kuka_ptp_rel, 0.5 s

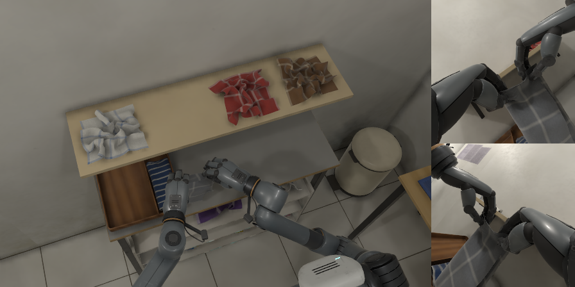R joints 21 12 -40 124 -1 -50 24, 542 90 275, 56 45 -69, 54 43 72, 0, tips 17 41 122, 24 56 124, 6 56 124, -13 51 121. L joints 6 85 -25 135 -21 -28 98, 546 172 276, 67 -26 -69, -65 24 -72, 0, tips 18 -40 121, 24 -56 124, 6 -58 124, -13 -53 121. Torso joints 574. Base. Camera 18 291 1501, 44 -19 -88, -34 -94 3

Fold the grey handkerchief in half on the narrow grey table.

R: PTP_REL {A1 13.65, A2 -0.17, A3 -10.32, A4 -12.05, A5 -9.24, A6 2.26, A7 18.91}
L: PTP_REL {A1 -22.41, A2 -4.21, A3 24.54, A4 -7.20, A5 -5.07, A6 15.50, A7 3.32}
L: GRIP(0.3)
L: SET_middle({middle_x 0.0, middle_y 1.2, middle_z 0.1})
